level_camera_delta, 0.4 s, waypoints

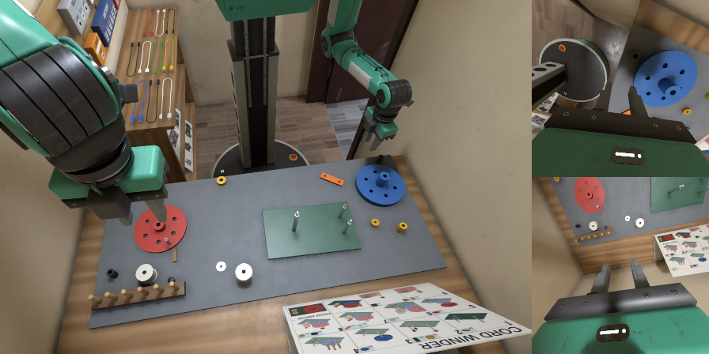R -174 374 185, 0 100 0, 99 0 12, 38. L 353 744 635, -1 100 0, 31 1 -95, 31. Base. Camera 851, 0 83 56, 100 0 0

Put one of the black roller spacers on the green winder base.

R419620514500552500500 L557539495499481499500 B500500500
